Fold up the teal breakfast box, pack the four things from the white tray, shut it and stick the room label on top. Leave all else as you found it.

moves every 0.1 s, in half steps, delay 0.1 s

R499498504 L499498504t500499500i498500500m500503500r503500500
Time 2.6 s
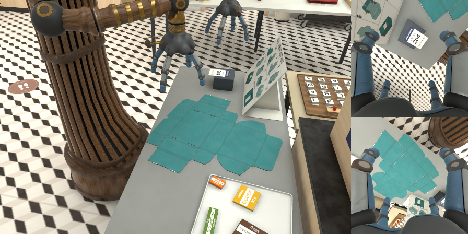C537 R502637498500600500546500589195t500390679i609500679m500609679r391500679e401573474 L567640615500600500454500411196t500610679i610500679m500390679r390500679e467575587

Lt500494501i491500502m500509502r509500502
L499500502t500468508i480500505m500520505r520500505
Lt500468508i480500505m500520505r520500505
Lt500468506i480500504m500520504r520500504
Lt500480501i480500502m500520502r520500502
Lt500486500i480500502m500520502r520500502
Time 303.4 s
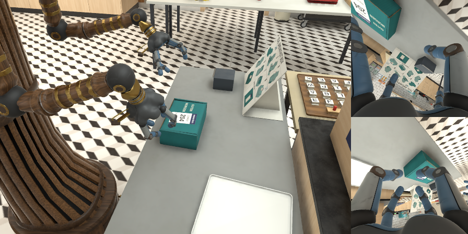C537 R487660450535587536525455586056t500463679i538500679m500538679r462500679e365631443 L500661574563572471435570530110t500565679i644500659m500435679r354500657e353627598

done
